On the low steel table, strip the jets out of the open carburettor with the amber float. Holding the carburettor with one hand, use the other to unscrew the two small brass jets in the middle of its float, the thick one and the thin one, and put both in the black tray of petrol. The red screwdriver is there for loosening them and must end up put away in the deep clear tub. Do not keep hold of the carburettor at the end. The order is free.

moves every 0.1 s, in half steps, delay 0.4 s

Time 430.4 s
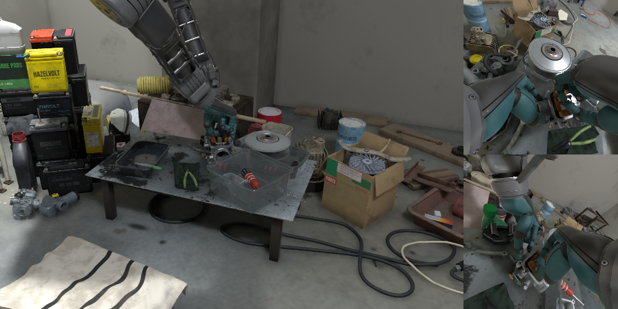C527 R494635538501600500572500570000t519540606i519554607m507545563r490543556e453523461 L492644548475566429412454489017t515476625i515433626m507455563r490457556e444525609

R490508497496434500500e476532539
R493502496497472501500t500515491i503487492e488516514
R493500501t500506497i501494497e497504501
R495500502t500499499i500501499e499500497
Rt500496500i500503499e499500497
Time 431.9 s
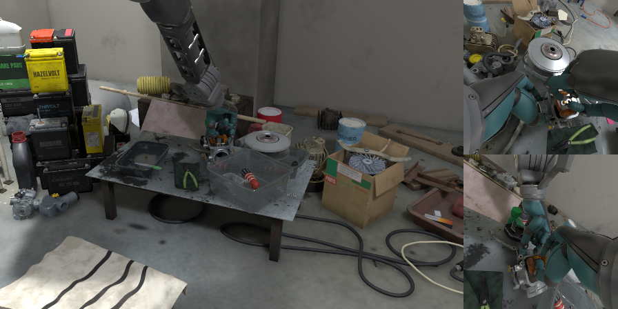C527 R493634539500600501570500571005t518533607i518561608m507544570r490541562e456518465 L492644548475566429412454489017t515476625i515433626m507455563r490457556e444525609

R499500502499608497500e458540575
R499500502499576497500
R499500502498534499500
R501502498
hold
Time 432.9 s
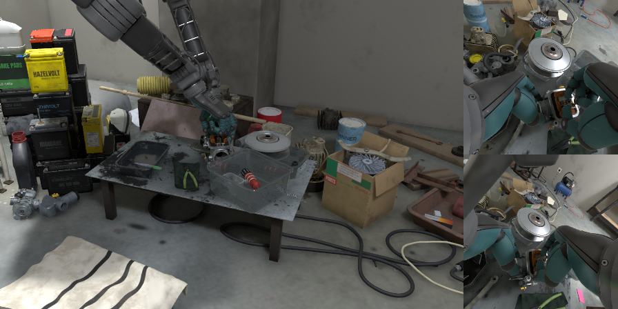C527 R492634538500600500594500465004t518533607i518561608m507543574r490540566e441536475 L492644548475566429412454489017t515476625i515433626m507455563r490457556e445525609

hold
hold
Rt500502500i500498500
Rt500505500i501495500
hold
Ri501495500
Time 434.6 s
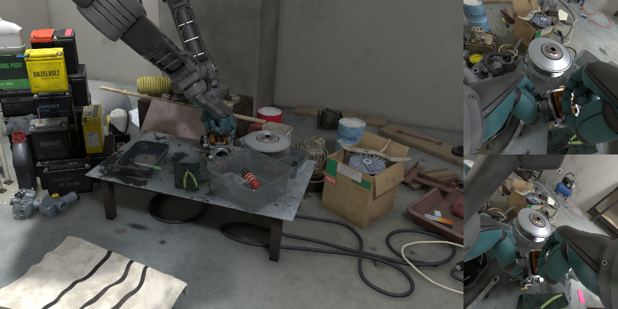C527 R492634538500600500594500465000t518540607i519554609m507543574r490540566e441536475 L492644548475566429412454489017t515476625i515433626m507455563r490457556e444525609

Rm500500497r500500497
Rm500500497r500501497
hold
Rm500500497r500501497
hold
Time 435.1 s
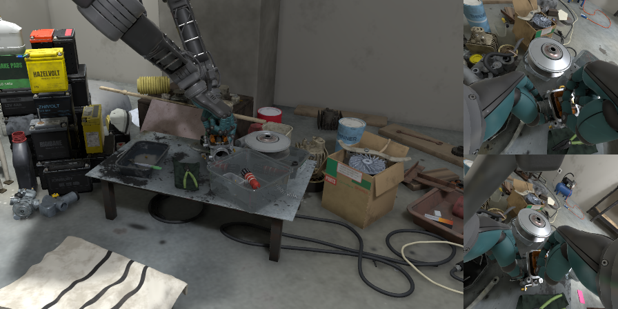C527 R492634538500600500594500465000t518539607i519553609m507544569r490541561e441536475 L492644548475566429412454489017t515476625i515433625m507455563r490457556e444525609

hold
R495508502m500501498r500501499
R490514502500494500500
R490516502500456500500
R493516501500414500500e527480437
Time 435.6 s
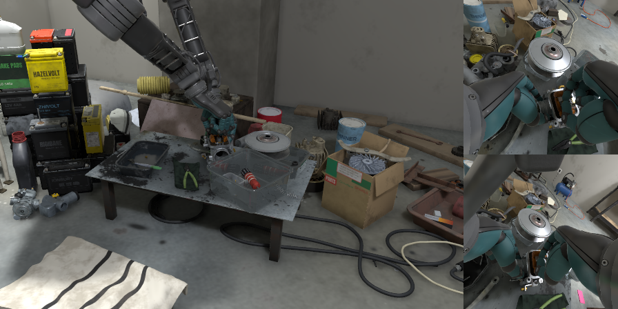C527 R492634538500600500594500465000t518539607i519553609m507544565r490542557e441536475 L492644549475566429412454489017t515476625i515433625m507455563r490457556e444525609

R493516496499394502500e536466433
R493516496499390502500e537460447
R494516499499388502500
R491516505499388502500
R491516505501390503500
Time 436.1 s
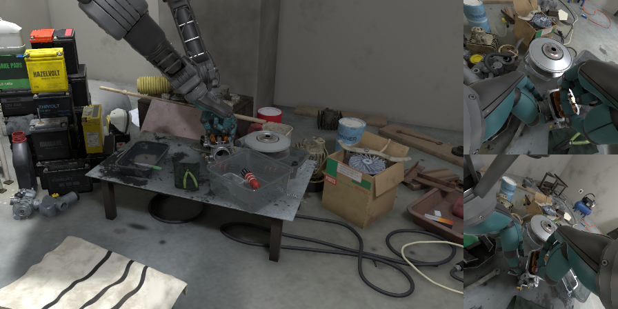C527 R493635539501600500599499515000t519539606i519553608m507545563r490543556e446532465 L492644549475566429412454489017t515476625i515433625m507455563r490457556e444525608

R494514504501390503500
R494512504499396502500e510476583
R495510506498404499500e481520569
R494508499497430501500e473534545
R495502497496466503500t501518489i503483488e485520522
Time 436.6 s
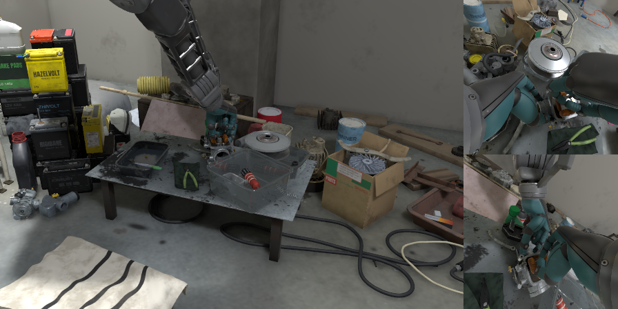C527 R494635539500600501541499591000t518538605i519553608m507545563r490543556e457517468 L492644548475566429412454489017t515476625i515433625m507455563r490457556e444525609

R498498499t500509495i501491495
R499496502t500500499i500500499
Rt500497500i499502500
Rt500495500i497505500
R503500499500526500500t500493501i498509500m500499503r500499503e505494471
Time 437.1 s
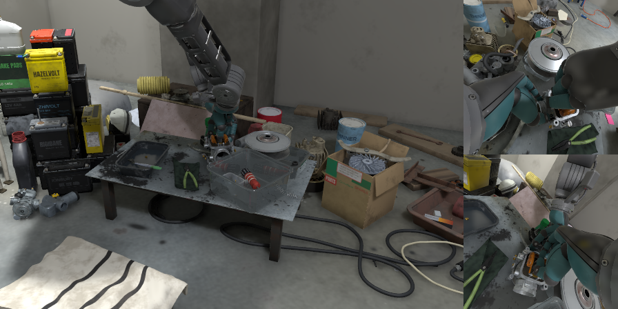C527 R493635539500600500492500600000t519538606i521552609m507545563r490543556e454520477 L492644548475566429412454489017t516476625i515433625m507455563r490457556e444525609

R503500499501566498500t499497500m500499507r500498506
R501498498501592498500i499504500m500498507r500497507
R499498497503604499500i499501500m500500506r500499506
R497500501503608499500m499500505r500500504e492518467
R496500503500608500500e466560461
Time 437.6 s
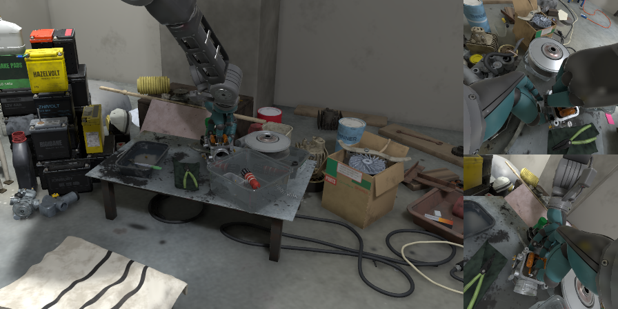C527 R494635539500600500514500599005t519532607i519560608m507544566r490542559e456518471 L492644549475566429412454489017t516476625i515433625m507455563r490457556e444525609

R496502500497608501500r500500502e441588471
R496502496498608499500
R497502496499610497500
R499500502499610497500e457544573
R499500502498590499500
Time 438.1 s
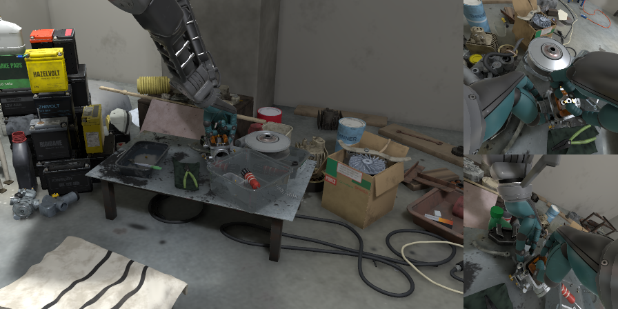C527 R493634539499600501590501544004t518533606i518561608m506543573r490540565e451526462 L492644548475566429412454489017t516476625i515433625m507455563r490457556e445525609

R501500503498546499500
hold
hold
R499500497500500500500
hold
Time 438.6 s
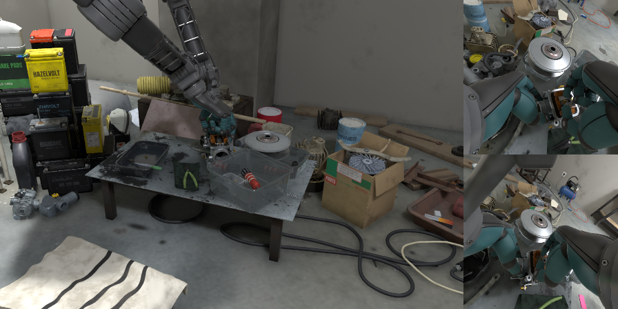C527 R492634539500600501594501466004t518533606i518561608m506543574r490540566e441536475 L492644549475566430412454489017t516476625i515433625m507455563r490457556e444525609

hold
hold
hold
R503500499
hold
hold
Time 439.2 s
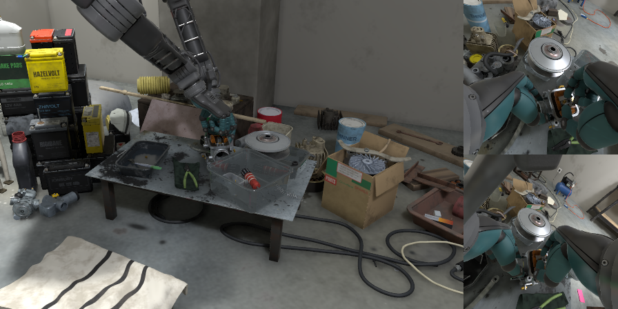C527 R492634538500600500594500465004t518533606i518561608m506543574r490540566e441536475 L492644548475566429412454489017t516476625i515433625m507455563r490457556e444525609

hold
Rt500505500i501495500
hold
Ri501495500
Ri500495499
Ri500495499
Rt499501500i500495499
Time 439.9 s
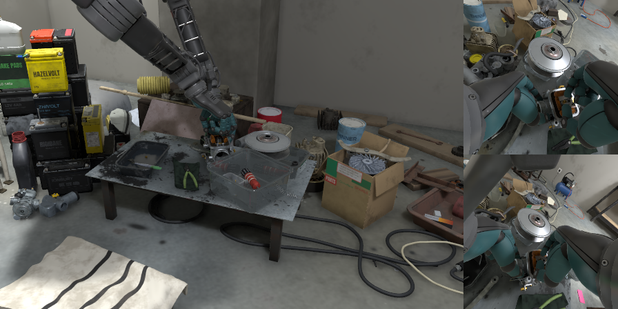C527 R492634538500600500594500465001t518535606i518559608m506543574r490540566e441536475 L492644548475566429412454489017t516476625i515433625m507455563r490457556e444525609

Rt500502500i500500499
Rt500503500i500501500
Rt500504500
Rt500500499i500498499
Rt501506496i502492496m500500499r500500498
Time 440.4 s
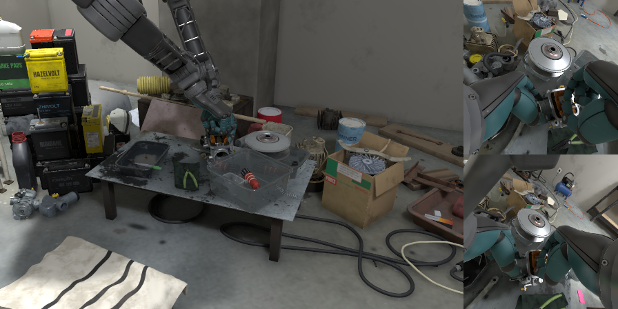C527 R492634538500600500594500465000t518539606i519554608m506543574r490540566e441536475 L492644548475566429412454489017t516476625i515433625m507455563r490457556e444525609

Rt502512491i503486491m500500497r500500497
Rt503517488i504483488
Rm500500497r500500497
Rm500500497r500500497
Ri504483488m500500497 Lt500490498
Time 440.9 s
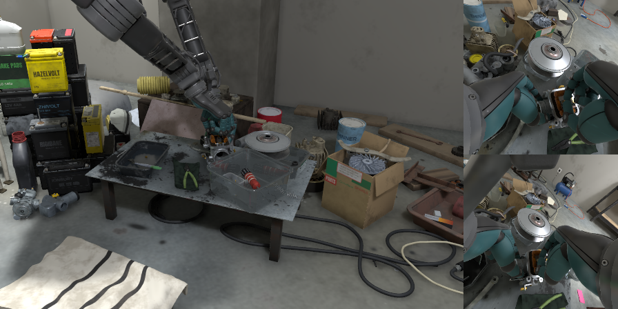C527 R492634538500600500594500465000t518540606i520554608m506543573r490540565e441536475 L492644548475566429412454489017t516476625i515433625m507455563r490457556e444525609

Rm500500497r500500497
Rm500500497
hold
R497500501m500500497r500501497
hold
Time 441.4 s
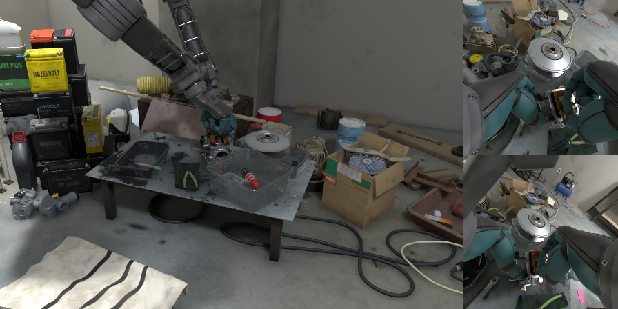C527 R492634538500600500594500465000t517540606i519554608m506543568r490540561e441536475 L492644548475566429412454489017t516476625i515433625m507455563r490457556e444525609

hold
R493508501m500501498r500501499
R489514499500492500500
R489514499500456500500
R491516500499416502500e527478440
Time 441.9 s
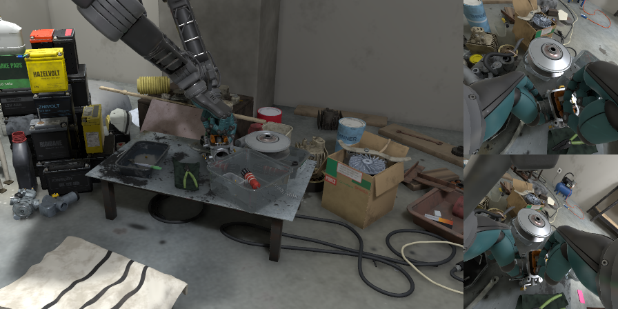C527 R492634538500600500594500465000t517540606i519554608m506543564r490541557e441536475 L492644549475566429412454489017t515476625i515433625m507455563r490457556e445525609

R492516498499394502500e536464435
R494514499499388502500e536458449
R493514501499388502500e531460464
R489514504501388503500e534456494
R489516504501390503500
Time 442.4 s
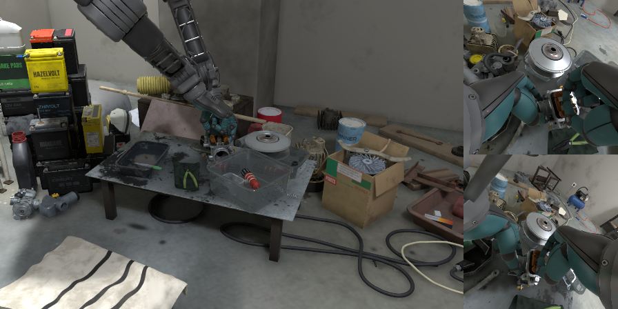C527 R493635538501600500600499505000t518540606i519554607m506544563r490542556e446532464 L492644549475566429412454489017t515476625i515433625m507455563r490457556e444525609

R490514502499390502500
R489512504500390500500e511478586
R489512504499398502500e481524569
R488508496496432503500e478532540
R492502498t500515492i503486492m500501500r500501500e488516516
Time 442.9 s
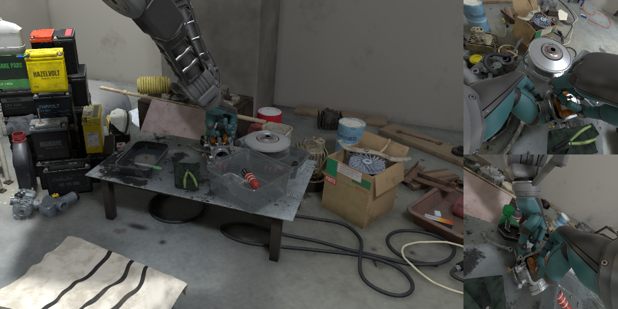C527 R494635538501600500550499587000t519540605i519554607m506544563r490542556e457517467 L492644548475566429412454489017t515476625i515433625m507455563r490457556e444525609

R494500499t500506497i501494497m500501500e497504501
R494498499t500499499i500501499m500499500r500499500e500500496
Rt500496500i500503499m500499500r500499500e500500496
R496500498500504500500t500495500i499505500
R499502497500538500500i499505500m500500502r500500501
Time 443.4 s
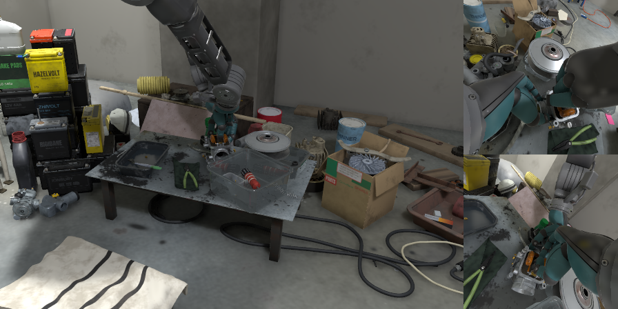C527 R494634539500600500492500600000t520540606i519554608m506545562r490543556e455519476 L492644549475566429412454489017t515476625i515433625m507455563r490457556e444525609

R503500499500578500500t498497500i499504501m500499506r500499505
R501498498500600500500t498498500r500498507
R498498499501606498500m500500506r500498506
R497500501501608498500m500500506r500500505e481534462
R496500503500610500500e454574462
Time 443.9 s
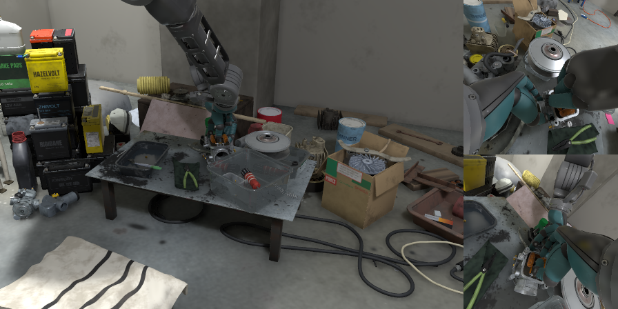C527 R493635539500600500511500599001t520535606i518559607m506544564r490542557e457517470 L492644549475566429412454489017t515476625i515433625m507455563r490457556e444525608

R496502498498610499500m500500502e439588483
R496502494498610499500m500501502r500500501
R498500499499608497500
R501500503499606497500e459538578
R498502504498572499500
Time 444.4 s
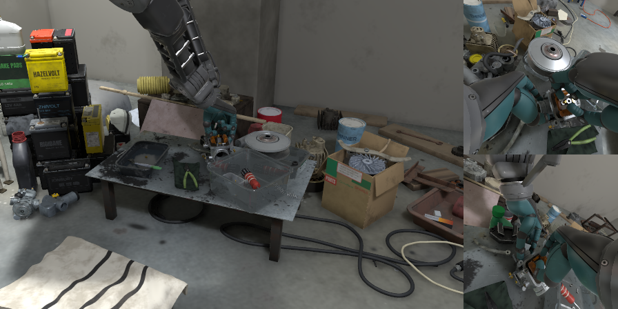C527 R492634539499600501589501545003t518534606i518561608m506543573r490541565e450527462 L492644548475566429412454489017t516476625i515433625m507455563r490457556e445525609

R498500504498530499500
hold
hold
hold
hold
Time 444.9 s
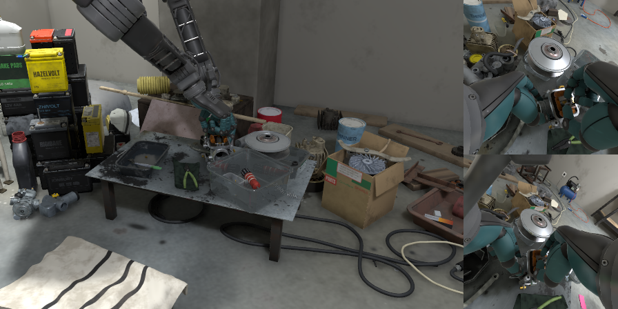C527 R491634538499600500594501466004t518534606i518561608m506544574r490540566e441536474 L492644549475566430412454489017t516476625i515433625m507455563r490457556e445525609

hold
R503502504
hold
R501500503
hold
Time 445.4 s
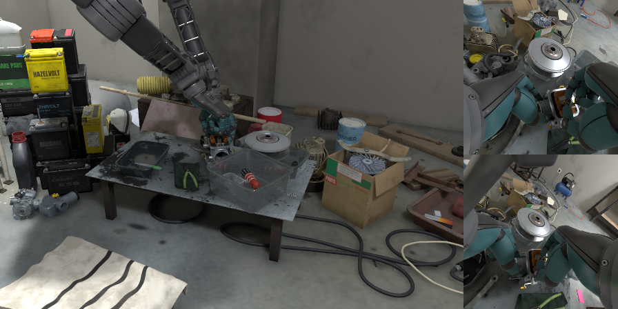C527 R492634538500600500594500465004t518534606i518561608m506544574r490540566e441536475 L492644548475566429412454489017t516476625i515433625m507455563r490457556e445525609

hold
Rt500504500i501495500
hold
Ri501495500
Ri500495500
Rt499501501i500495500
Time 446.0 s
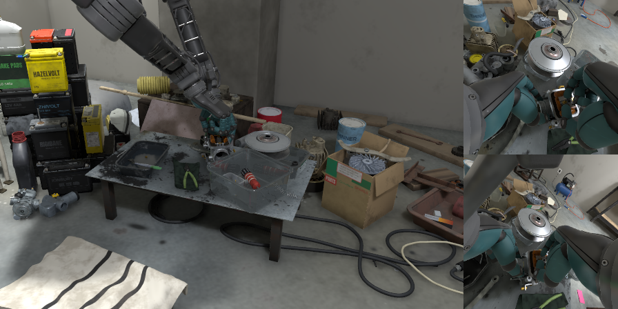C527 R492634538500600500594500465004t518534606i518561608m506544574r490540566e441536475 L492644548475566429412454489017t516476625i515433625m507455563r490457556e445525609

Rt500502500i500500499
Rt500503500i500501499
Rt500504500
Rt500504500
Rt500502498i501496498m500500499
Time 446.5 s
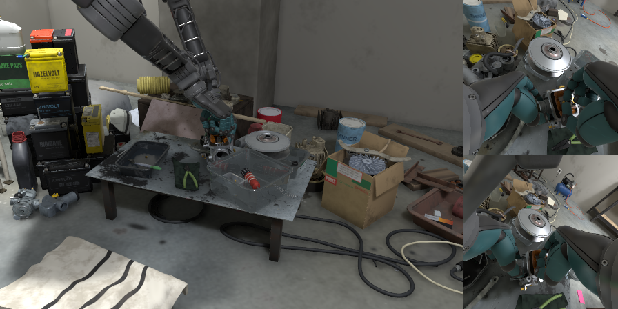C527 R492634538500600500594500465000t518538607i519554609m506544574r490540566e441536475 L492644548475566429412454489017t515476625i515433625m507455563r490457556e444525609

Rt501507494i502491495m500500497r500500498
Rt502513490i503485490r500500497
Rt502516488i503484489m500500497
Rt502517488i503483489m500500497r500500497
Rm500500497r500500497
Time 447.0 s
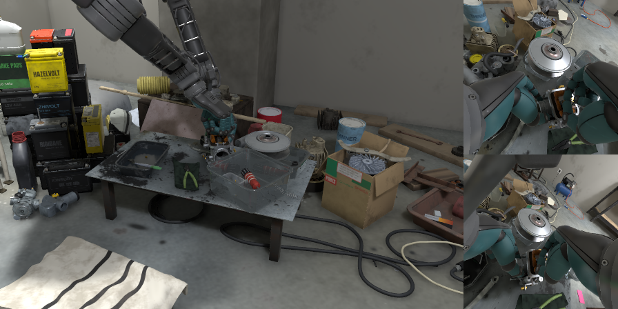C527 R492634538500600500594500465000t518541606i519555608m506544574r490540566e441536475 L492644548475566429412454489017t515476625i515433625m507455563r490457556e444525609

Rm500500497
Ri504483488m500500497r500500497
hold
Rm500500497r500501497
R498500499
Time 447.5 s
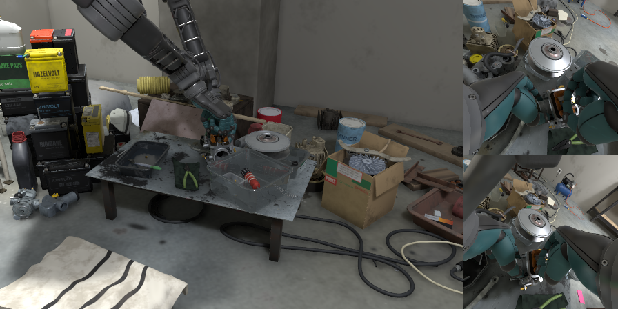C527 R492634538500600500594500465000t517541606i519554608m506544569r490540561e441536475 L492644549475566429412454489017t515476625i515433625m507455563r490457556e444525609

Rm500500497r500501498
R498500499
hold
Rm500501499r500502499
hold
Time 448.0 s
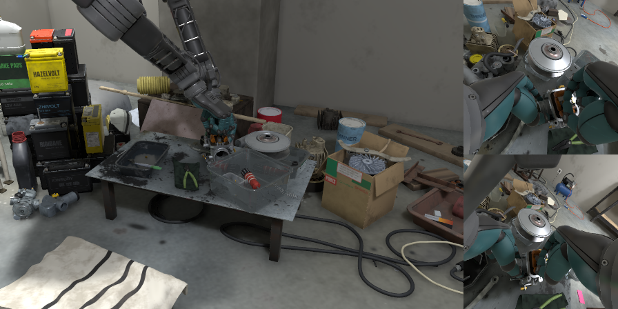C527 R492634538500600500594500465000t517541606i519554608m506544565r490541557e441536475 L492644548475566429412454489017t515476625i515433625m507455563r490457556e444525609

R496506500
R491512500500498500500
R490514502500464500500
R490514502499422502500e525482441
R492516498499396502500e536468431
R495516497501390503500e537460443
R494516499501390503500e536456464
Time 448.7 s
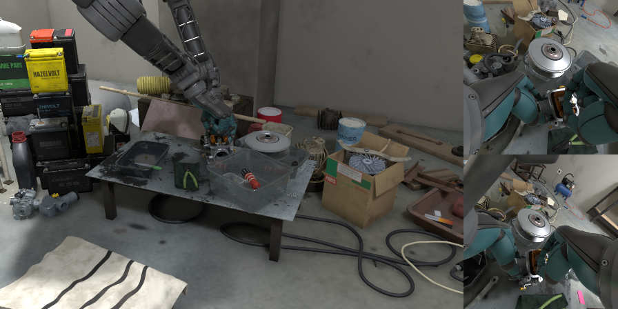C527 R492635538501600500595499468000t518541606i519555608m506545563r490544555e442536472 L492644549475566430412454489017t515476625i515433625m507455563r490457556e444525609

R490516502498388504500e532456489
R488516505499388502500e537446529
R489516504502390501500
R489514504499390502500e515470583
R488512505499394502500e487514576
